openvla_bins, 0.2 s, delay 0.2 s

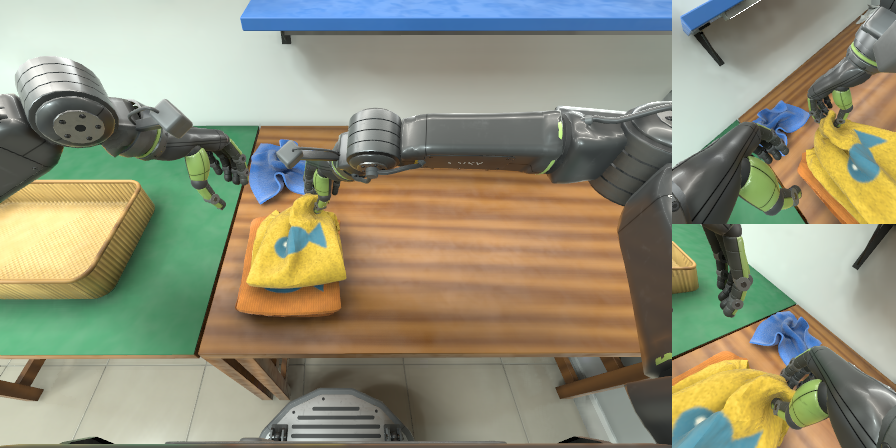R -39 -42 553, -19 68 71, -35 -72 60, 15, tips 15 32 124, 21 63 125, 4 62 125, -12 57 122, -28 59 109. L -176 -57 477, 18 68 71, -33 72 -61, 46, tips 15 -16 124, 21 -77 125, 4 -77 126, -12 -78 121, -28 -79 110. Base. Head 0 52. Camera 493, 0 -62 -78

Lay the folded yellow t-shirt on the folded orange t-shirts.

131 126 123 128 128 128 0 130 146 121 127 118 125 128 123 126 128 128 128 128 128 128 128 128 128 128 128 128 122 128 128 128 128 128 128 128 128 128 128 128 128 128 128 128 128 128 128 128 128
